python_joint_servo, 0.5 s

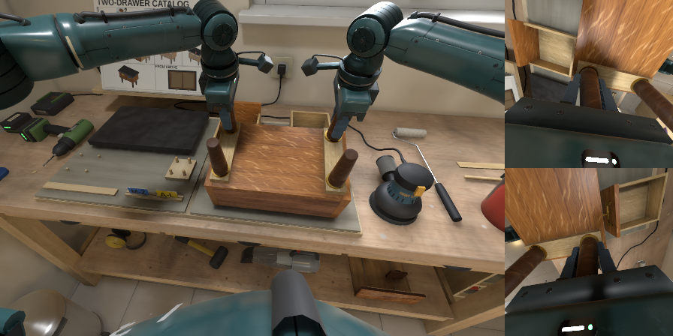R joints 95 26 -88 80 84 -87 -37, 574 -117 231, 21 0 -98, 98 1 21, 31. L joints 101 28 -98 81 90 -82 -36, 573 132 230, 22 1 -98, -98 -2 -22, 31. Torso joints 489. Base. Head 8 45. Camera 112 11 539, 70 10 -71, 14 -99 0
right.servo_j([1.658, 0.452, -1.542, 1.392, 1.461, -1.526, -0.644])
right.gripper.move(0.031)
left.servo_j([1.765, 0.489, -1.708, 1.420, 1.569, -1.425, -0.621])
left.gripper.move(0.031)
torso.move(0.489)
base.move(0.000, 0.000, 0.000)
head.move(0.138, 0.787)

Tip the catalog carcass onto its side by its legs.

right.servo_j([1.729, 0.650, -1.575, 1.935, 1.174, -1.450, -0.273])
right.gripper.move(0.000)
left.servo_j([1.867, 0.679, -1.733, 1.950, 1.251, -1.357, -0.240])
left.gripper.move(0.000)
torso.move(0.491)
head.move(0.141, 0.787)
